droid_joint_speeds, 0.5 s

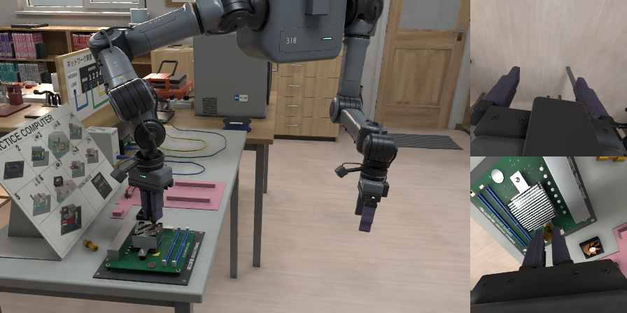R joints -51 63 35 106 -77 -21 -39, 229 -561 863, 0 0 -100, -83 -55 0, 16. L joints 1 -7 -28 90 -6 -91 84, 390 -18 780, 1 -12 -99, 77 -63 9, 94. Torso joints 479. Base. Camera 1086 -823 1360, -81 46 -37, 49 87 1

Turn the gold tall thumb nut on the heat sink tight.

[-0.03, 0.01, 0.01, 0.00, 0.03, 0.02, 2.05, 1.00, 0.00, 0.00, 0.00, 0.00, 0.00, 0.00, 0.00, 0.00, 0.000, 0.000, 0.000, 0.000]
